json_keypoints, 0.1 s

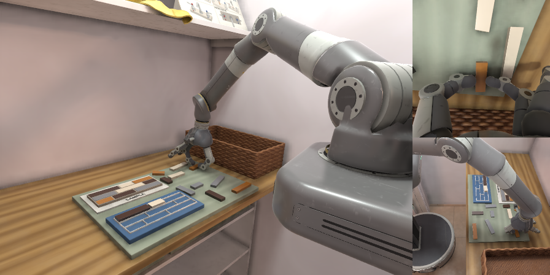R 667 -317 26, 9 0 -100, 100 0 9, 18, tips 0 -22 158, 30 125 157, 0 19 160, -30 124 157. Base. Camera 40 512 441, 55 -79 -27, -81 -59 6
{"arm": {"points": [656.2, -317.0, 145.6, 647.9, -317.3, 24.4, 685.8, -317.2, 27.8], "thumb": [0.0, -22.3, 157.8], "index": [30.3, 124.7, 156.8], "middle": [0.0, 19.0, 160.1], "ring": [-30.3, 124.3, 157.4]}, "base": [0.0, 0.0, 0.000]}

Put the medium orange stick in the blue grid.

{"arm": {"points": [655.9, -317.2, 145.9, 650.9, -317.6, 25.0, 682.4, -317.5, 27.8], "thumb": [0.0, -20.5, 157.7], "index": [30.3, 124.8, 156.7], "middle": [0.0, 15.3, 160.1], "ring": [-30.3, 125.1, 156.9]}, "base": [0.1, 0.0, 0.000]}
